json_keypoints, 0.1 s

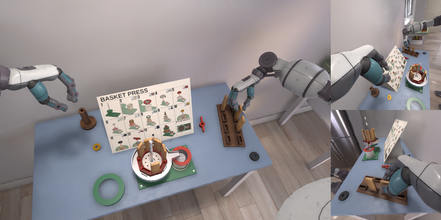R 615 -422 112, -50 27 -82, 47 88 0, 18, tips 21 39 153, 29 77 154, 6 77 154. L 737 294 463, -26 -24 -94, -50 86 -8, 16, tips 22 -40 153, 30 -76 155, 6 -76 154. Base. Camera 248 231 1018, 48 -28 -83, -48 -88 3
{"right": {"points": [675.2, -454.1, 210.1, 605.6, -438.8, 111.7, 623.6, -405.3, 111.6], "thumb": [21.4, 38.8, 152.8], "index": [29.4, 77.3, 154.3], "middle": [5.5, 77.1, 154.4]}, "left": {"points": [767.9, 322.4, 575.4, 727.8, 309.2, 461.6, 746.0, 278.1, 464.5], "thumb": [21.7, -39.8, 153.4], "index": [30.2, -76.4, 154.5], "middle": [6.2, -76.4, 154.3]}, "base": [0.0, 0.0, 0.000]}

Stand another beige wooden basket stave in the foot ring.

{"right": {"points": [675.2, -454.2, 210.1, 607.5, -435.3, 111.7, 621.6, -408.9, 111.6], "thumb": [21.4, 42.8, 152.8], "index": [29.3, 73.4, 154.3], "middle": [5.5, 72.7, 154.4]}, "left": {"points": [768.0, 322.3, 575.3, 727.8, 309.4, 461.5, 746.2, 277.8, 464.4], "thumb": [21.8, -39.6, 153.4], "index": [30.2, -77.2, 154.6], "middle": [6.3, -76.8, 154.3]}, "base": [-0.1, 0.0, 0.000]}
